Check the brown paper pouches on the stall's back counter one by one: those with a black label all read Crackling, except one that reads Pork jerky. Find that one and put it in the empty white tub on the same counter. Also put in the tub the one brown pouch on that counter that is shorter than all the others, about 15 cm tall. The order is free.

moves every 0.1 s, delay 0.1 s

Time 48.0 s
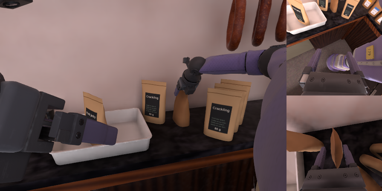C521 R540569428488577563598500519046e583521357 L483526290537561570592489462068e461538219

hold
R501499498
hold
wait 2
R500499498501500500463
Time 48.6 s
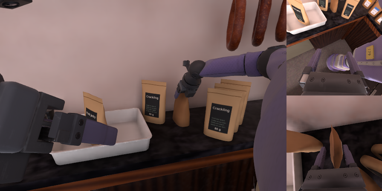C521 R540570428487577563598500520046e583521357 L483526290537561570592489462068e461538219

hold
hold
hold
hold
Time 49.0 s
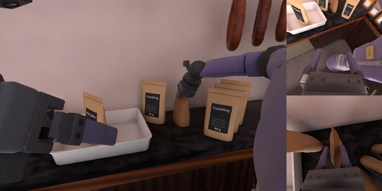C521 R540570428487576563598500520016e583521357 L483526290537561570592489462068e461538219

hold
hold
hold
R501499498500500500496
hold
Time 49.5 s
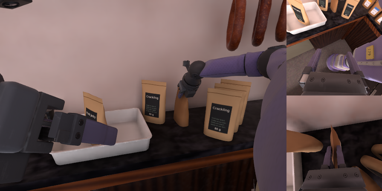C521 R540570428487576563598500520012e583521357 L483526290537561570592489462068e461538219

R500493497
R500484495
R498475488
R495467479501499501500
